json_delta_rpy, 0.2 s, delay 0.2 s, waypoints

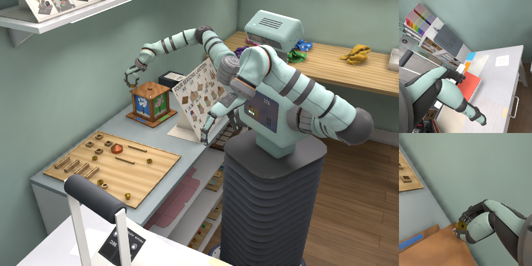R 281 -742 189, 0 0 -100, 70 -72 0, 17, tips 12 23 104, 20 52 105, 6 54 105. L 470 259 512, 0 0 -100, -100 0 0, 81, tips 13 10 103, 18 -89 104, 3 -90 105. Base. Camera 952 886 1036, -46 -69 -55, -83 55 0

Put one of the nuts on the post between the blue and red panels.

{"right": {"position": {"x": 0.0, "y": 0.0, "z": -12.0}, "rotation": {"roll": 0.1, "pitch": 0.1, "yaw": -0.2}, "grip": 0.03, "thumb": {"thumb_x": 1.6, "thumb_y": 12.9, "thumb_z": -3.5}, "index": {"index_x": -1.2, "index_y": -6.2, "index_z": -1.9}, "middle": {"middle_x": -0.5, "middle_y": -6.6, "middle_z": -2.2}}, "left": {"position": {"x": 0.1, "y": 0.8, "z": -0.1}, "rotation": {"roll": 0.0, "pitch": 0.1, "yaw": 0.1}}, "base": {"forward": -0.1, "left": 0.0, "turn_left": 0.0}}
